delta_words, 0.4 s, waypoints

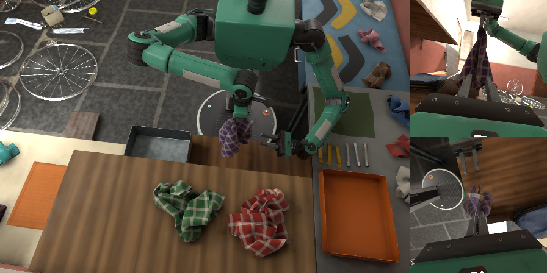R 121 933 571, 1 100 0, -14 0 -99, 3. L 241 1090 562, -95 -30 12, 13 0 99, 32. Base. Camera 1277, -1 88 47, 100 1 0

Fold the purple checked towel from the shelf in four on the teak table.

R right 1 near 1 tipaway 0 open 2 L right 1 near 1 tipaway 0 B500500500
